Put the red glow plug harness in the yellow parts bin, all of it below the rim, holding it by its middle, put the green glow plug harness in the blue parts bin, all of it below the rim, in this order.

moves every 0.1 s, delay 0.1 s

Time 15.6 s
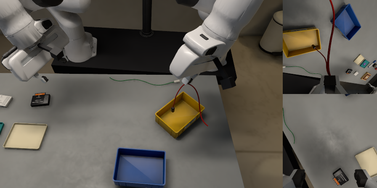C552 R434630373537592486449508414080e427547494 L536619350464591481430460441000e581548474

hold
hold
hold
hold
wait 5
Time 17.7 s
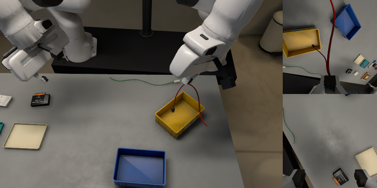C552 R434630373537592486449508414080e427547494 L536619350464591481430460441000e581548474

hold
hold
hold
hold
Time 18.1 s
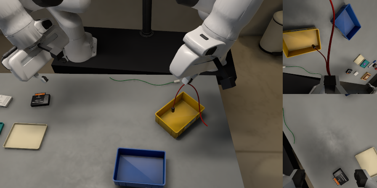C552 R434630373537592486449508414080e427547494 L536619350464591481430460441000e581548474

hold
hold
hold
hold
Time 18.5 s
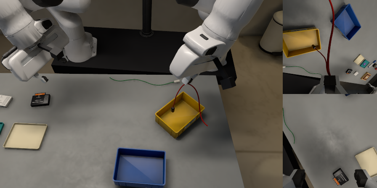C552 R434630373537592486449508414080e427547494 L536619350464591481430460441000e581548474

hold
hold
hold
hold
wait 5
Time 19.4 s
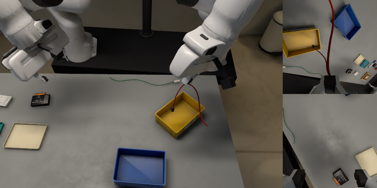C552 R434630373537592486449508414080e427547494 L536619350464591481430460441000e581548474

hold
hold
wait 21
L501507500
L500515500
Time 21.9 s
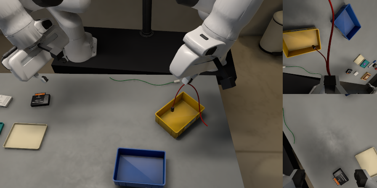C552 R434630373537592486449507414080e427547494 L536620350464591481430460441000e581548473

L495522500502502501500
L490526500503503502500
L486527500504504503500
L483525502505506504500
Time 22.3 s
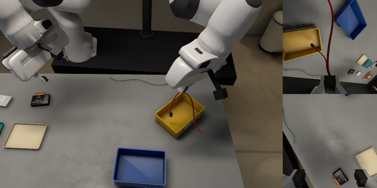C552 R435630373537592486449507414080e427547494 L532631350460591487428461442000e583547466

L485520509505506505500
L489516518506506505500
L491512525506506505500
L492511527506506505500
